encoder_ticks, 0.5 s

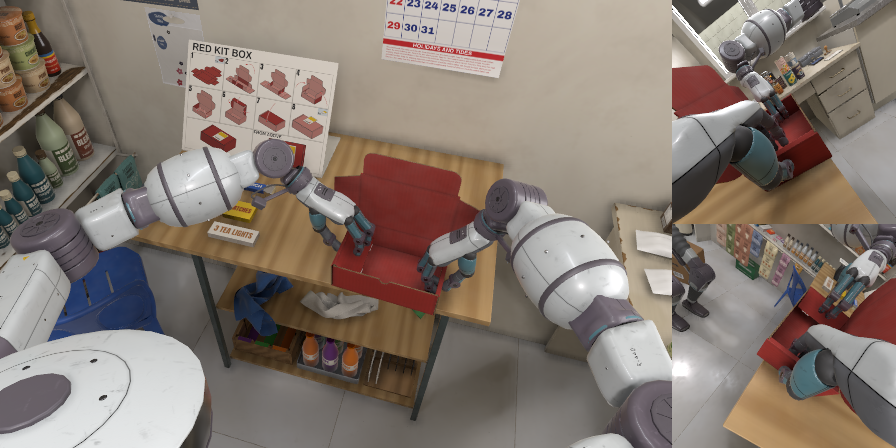R joints 128 54 -96 83 116 -76 -67, 778 -325 851, 0 -20 -98, -5 98 -20, 5, tips 30 72 142, 30 99 154, 6 97 155. L joints 111 28 -73 82 114 -61 -50, 796 -75 878, -1 -26 -97, 5 96 -26, 29, tips 24 -43 150, 30 -91 154, 4 -93 155. Torso joints 299. Base. Camera 75 -253 1720, 67 18 -72, 28 -96 2
3500,2662,961,2995,3362,1179,1282,5,30,72,142,30,99,154,6,97,155,3311,2371,1218,2977,3341,1358,1479,29,24,-43,150,30,-91,154,4,-93,155,299,0,0,2048

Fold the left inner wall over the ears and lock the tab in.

3497,2655,946,2995,3337,1184,1294,0,32,93,126,30,86,154,6,88,155,3363,2348,1157,2966,3289,1321,1532,27,24,-43,149,29,-91,155,6,-90,154,298,0,0,2048
